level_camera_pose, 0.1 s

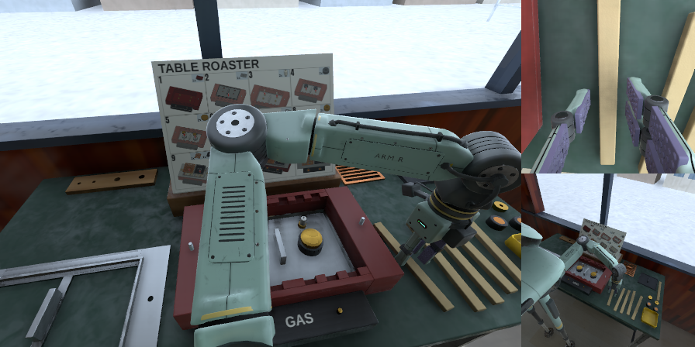R 320 447 258, 0 100 0, 95 0 30, 38. Base. Camera 478, 0 65 76, 100 0 0
R580612314500600500595500530038 B500500500

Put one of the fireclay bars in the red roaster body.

R580614314500600500595500530038
